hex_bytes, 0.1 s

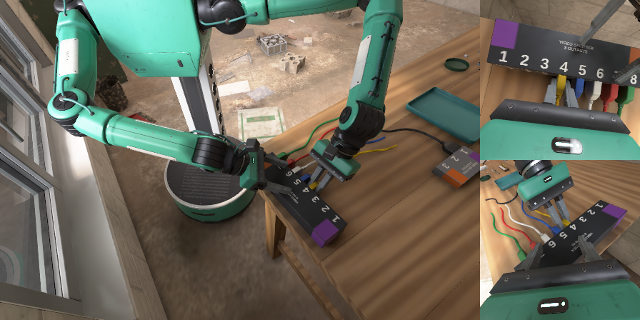R 68 543 363, 86 51 -2, -2 0 -100, 74. L 150 576 346, -41 87 -28, -56 0 83, 14. Camera 603, -7 78 62, 100 9 0

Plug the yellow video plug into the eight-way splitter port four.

7F78107F67FF80080153C8117FA80C7FF800801FFF
